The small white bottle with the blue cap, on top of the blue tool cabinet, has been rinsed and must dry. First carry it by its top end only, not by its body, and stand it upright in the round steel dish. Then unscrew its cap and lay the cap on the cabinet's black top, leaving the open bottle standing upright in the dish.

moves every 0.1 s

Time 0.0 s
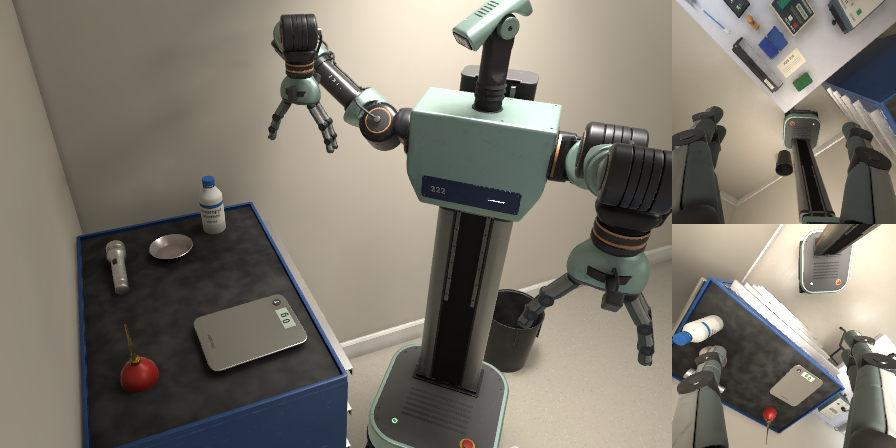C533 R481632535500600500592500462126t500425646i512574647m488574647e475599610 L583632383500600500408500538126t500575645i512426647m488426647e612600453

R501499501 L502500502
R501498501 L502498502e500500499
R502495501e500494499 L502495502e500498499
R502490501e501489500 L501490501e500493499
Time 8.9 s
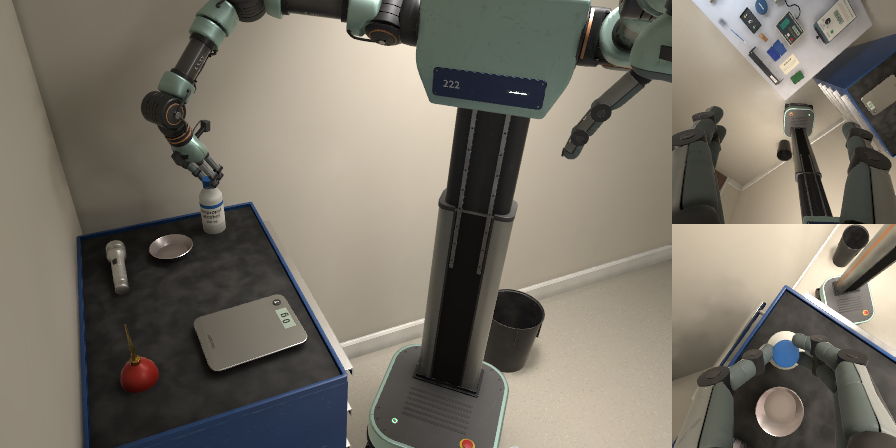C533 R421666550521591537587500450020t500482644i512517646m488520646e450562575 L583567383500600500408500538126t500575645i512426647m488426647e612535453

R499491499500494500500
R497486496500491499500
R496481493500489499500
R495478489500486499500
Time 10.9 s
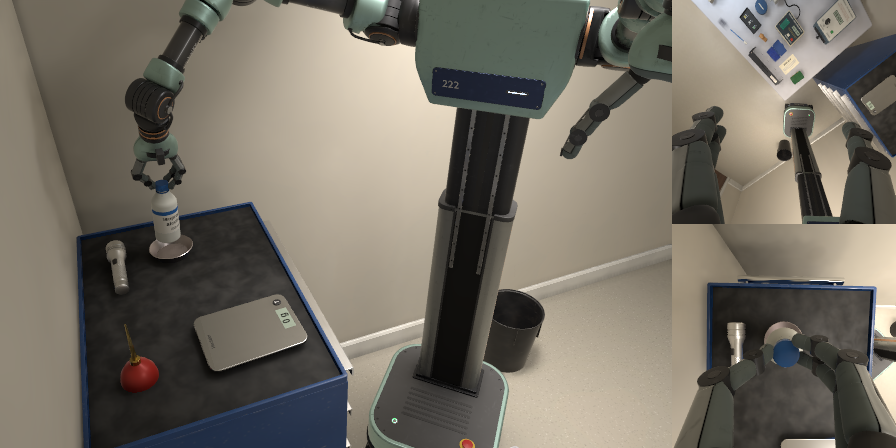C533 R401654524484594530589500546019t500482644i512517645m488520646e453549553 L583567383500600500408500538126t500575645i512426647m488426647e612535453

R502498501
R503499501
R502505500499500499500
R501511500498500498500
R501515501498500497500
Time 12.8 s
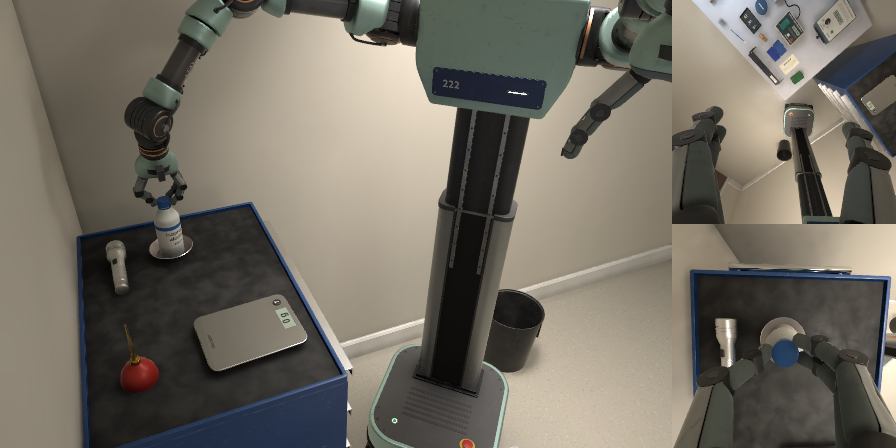C533 R400664524487595528589498546023t500480645i512518646m488521647e453555546 L583567383500600500408500538126t500575645i512426647m488426647e612535453

R502498502498500499500t500497500i500504500m500504500
R502497502494500497500t500492500i500509500m500508500
R502495502489500495500t500485500i500516501m500513500
R502493502485500494500
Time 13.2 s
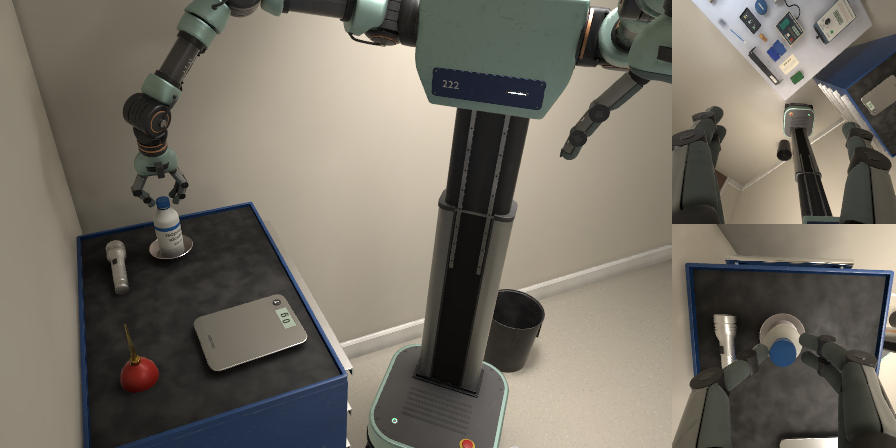C533 R400664524491597520589498546040t500471645i512527646m488529647e452555552 L583567383500600500408500538126t500575645i512426647m488426647e612535453

R503492502483500493500
R503493502484503494500
R502495501490521497500
R502497500496540499500
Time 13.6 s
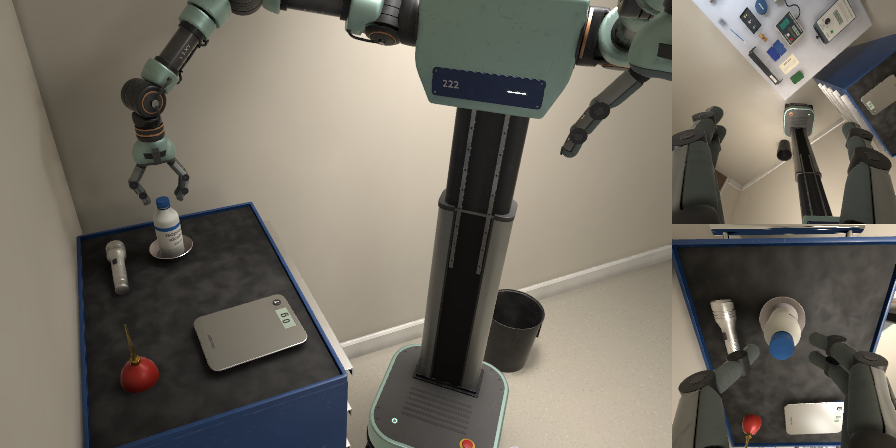C533 R401662524500600500593500536055t500464645i512535647m488536646e451557565 L583567384500600500408500538126t500575645i512426647m488426647e612535453

R502498500500551500500
R503498500500554500500
R502498501500554500500
R502498502500553500500
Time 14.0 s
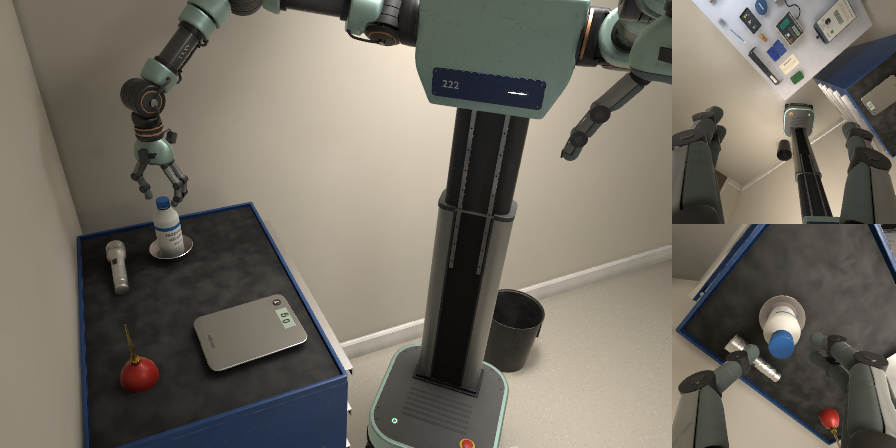C533 R401662523500600500593500463055t500463645i512535647m488536646e451557566 L583567383500600500408500538126t500575645i512426647m488426647e612535453

R502498503500553500500
R502498502500550500500
R502498501500532500500
R502498500500513500500
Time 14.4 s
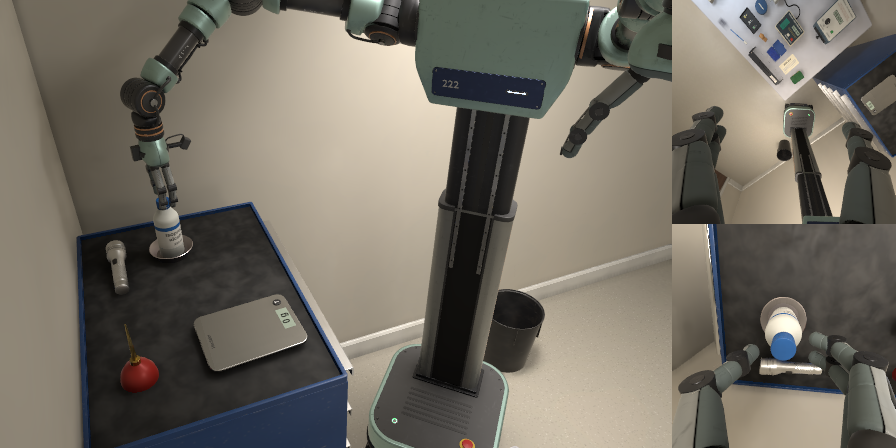C533 R400662523500600500552500415055t500463645i512535647m488536646e451557565 L583567383500600500408500538126t500575645i512426647m488426647e612535453

R503498501
hold
hold
R502501502t500504500i500496500m500496500
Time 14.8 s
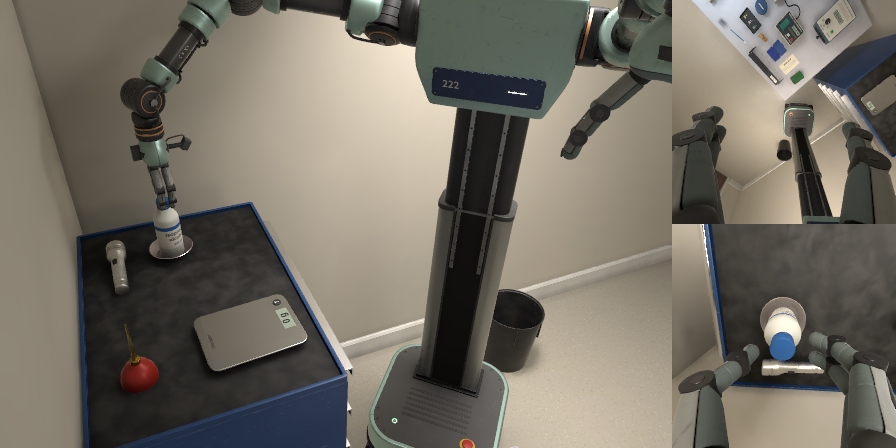C533 R401662523500600500550500413055t500463645i512535647m488536646e451557566 L583567383500600500408500538126t500575645i512426647m488426647e612535453

R502504503t500512500i500488500m500488500
R501506503i500488500m500488500
R501506502t500512500i500488500m500488500
R502503501t500512500i500488500m500488500
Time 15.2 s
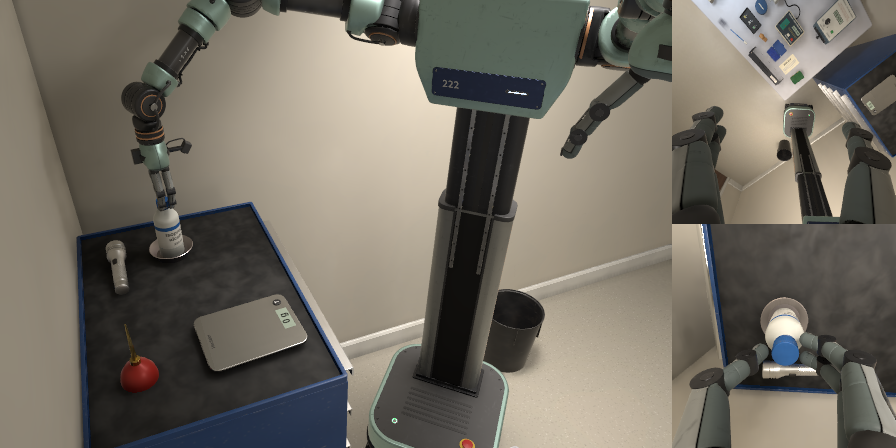C533 R400665524500600500550500413031t500475645i512524647m488524647e450558564 L583567383500600500408500538126t500575645i512426647m488426647e612535453

Rt500504499i500496499m500497499
Rt500514495i500489496m500489496
Rt500525487i500481491m500479491
Rt500531483i500476489m500474489
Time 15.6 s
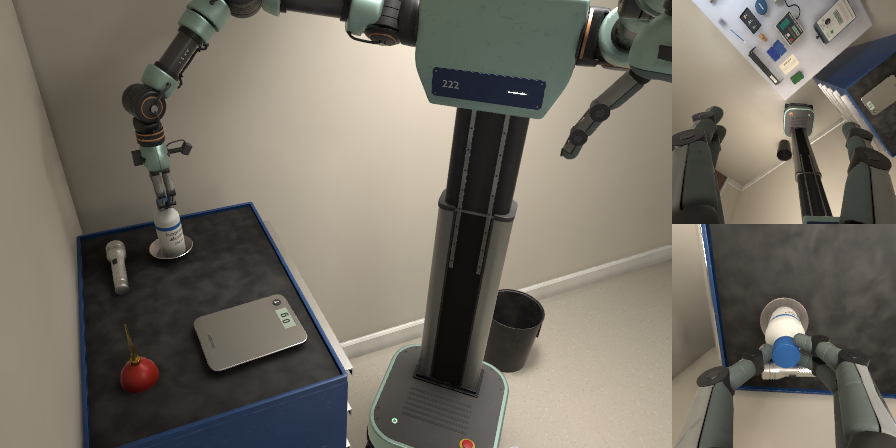C533 R400665524500600500550500414020t500482644i512518646m488520646e450558564 L583567383500600500408500538126t500575645i512426647m488426647e612535453

Rt500527485i500478491m500477490
Rt500522490i500482494m500480493
Rt500520491i500484494m500481493
Ri500483494
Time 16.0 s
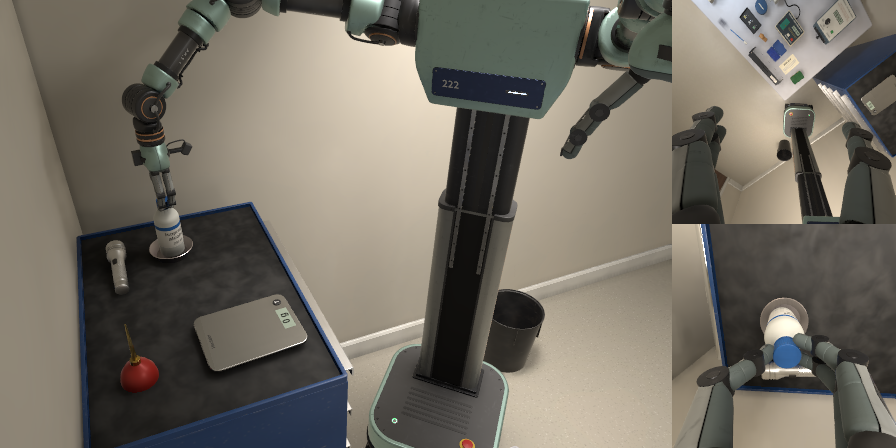C533 R400665524500600500550500414019t500482644i512518646m488520646e450558563 L583567383500600500408500538126t500575645i512426647m488426647e612535453

hold
hold
R505492497502500500500 L496506487494500503500t500492500i500509500m500509500
R508485491503500500500 L490514472488501505500t500488500i500512500m500512500
R514478484504500500500 L488524466486505505500t500489500i500511500m500511500
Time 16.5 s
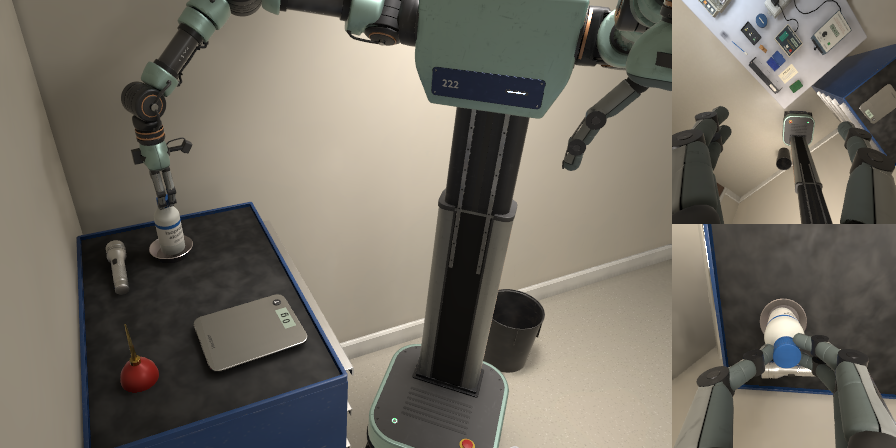C533 R401663522500600502550501414019t500482644i512518646m488520646e451556562 L580569377497600492408500539116t500568646i512434647m488434647e611541450

R521473479504500499500 L489529468488509504500t500491500i500511500m500511500
R530468476503501498500 L488530481493513506500t500493500i500511500m500511500
R537466475502501498500 L486527495497515509500t500494500i500511500m500511500
R543467476500501498500 L486527504499516510500t500494500i500510500m500510500
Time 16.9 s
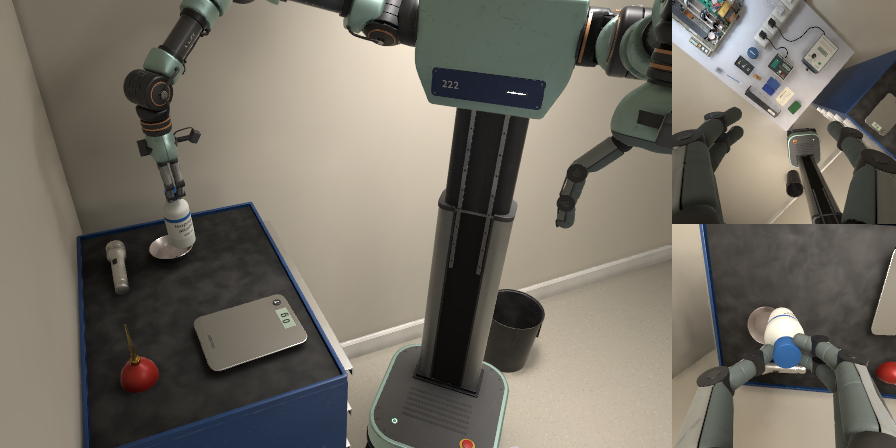C533 R412651512502600506550504413019t500482644i512518646m488520646e453548561 L574582368486598483416497553093t500557646i512447647m488447647e610557446

R546470478498501498500 L487525507499516510500t500494500i500504500m500504500
R550474480496502498500m500480492 L487526510498516511500t500493500i500504500m500504500
R551480483494502498500t500521491i500481493m500479492 L488525511497515511500t500501500
R553487485492501497500 L490526513497515511500t500489500i500513499m500513499
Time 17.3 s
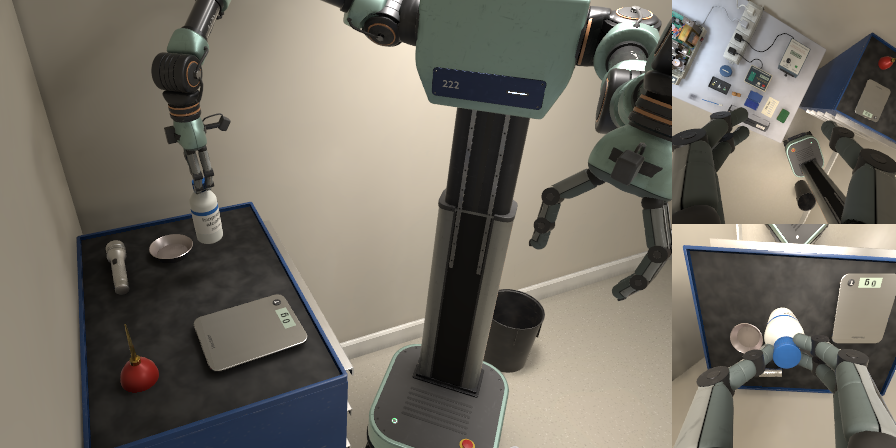C533 R431641503504600501548499412019t500482644i512518646m488520646e455541566 L567593371468594486431488571081t500551646i512453647m488453647e611577444

R555494485490501496500i500482493 L490526515496515511500t500496500i500501500m500501500
R555502487487501495500t500522490 L491526517496515510500t500496500i500501500m500501500
R554509488485501493500t500526487i500480491m500477490 L492526519496515510500t500501499i500495500m500495500
R553515490484501491500t500525488i500481492m500478491 L492526522496515511500
